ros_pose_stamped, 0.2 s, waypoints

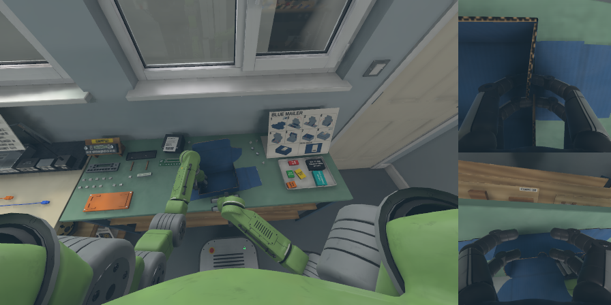R 333 4 68, 38 13 -91, -14 99 8, 46, tips 18 -31 131, 18 31 131, -18 31 131, -18 -31 131. L 450 148 9, -13 -2 -99, -12 99 0, 0, tips 18 0 138, 18 -14 140, -18 -7 129, -18 7 129. Base. Camera 100 -6 862, 56 -4 -83, -6 -100 0
right_pose: {position: {x: 0.3334, y: 0.0038, z: 0.0680}, orientation: {x: -0.062, y: 0.976, z: 0.056, w: 0.199}}
right_gripper: {position: 0.0458}
right_thumb: {thumb_x: 0.0182, thumb_y: -0.0309, thumb_z: 0.1312}
right_index: {index_x: 0.0184, index_y: 0.0309, index_z: 0.1309}
right_middle: {middle_x: -0.0184, middle_y: 0.0310, middle_z: 0.1308}
right_ring: {ring_x: -0.0184, ring_y: -0.0306, ring_z: 0.1307}
left_pose: {position: {x: 0.4496, y: 0.1476, z: 0.0087}, orientation: {x: 0.062, y: -0.996, z: 0.005, w: 0.067}}
left_gripper: {position: 0.0000}
left_thumb: {thumb_x: 0.0181, thumb_y: -0.0003, thumb_z: 0.1381}
left_index: {index_x: 0.0184, index_y: -0.0138, index_z: 0.1402}
left_middle: {middle_x: -0.0184, middle_y: -0.0067, middle_z: 0.1292}
left_ring: {ring_x: -0.0184, ring_y: 0.0067, ring_z: 0.1289}
base: {forward: 0.0000, left: 0.0000, turn_left: 0.000}

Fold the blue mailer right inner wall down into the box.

right_pose: {position: {x: 0.3502, y: -0.0601, z: 0.0751}, orientation: {x: -0.076, y: 0.986, z: 0.062, w: 0.131}}
right_gripper: {position: 0.0462}
right_thumb: {thumb_x: 0.0183, thumb_y: -0.0315, thumb_z: 0.1309}
right_index: {index_x: 0.0184, index_y: 0.0316, index_z: 0.1306}
right_middle: {middle_x: -0.0184, middle_y: 0.0313, middle_z: 0.1311}
right_ring: {ring_x: -0.0184, ring_y: -0.0304, ring_z: 0.1307}
left_pose: {position: {x: 0.4459, y: 0.1479, z: -0.0012}, orientation: {x: 0.062, y: -0.995, z: 0.003, w: 0.074}}
left_thumb: {thumb_x: 0.0191, thumb_y: -0.0105, thumb_z: 0.1303}
left_index: {index_x: 0.0184, index_y: -0.0029, index_z: 0.1384}
left_middle: {middle_x: -0.0184, middle_y: 0.0035, middle_z: 0.1243}
left_ring: {ring_x: -0.0184, ring_y: -0.0036, ring_z: 0.1239}
base: {forward: 0.0001, left: 0.0000, turn_left: 0.000}
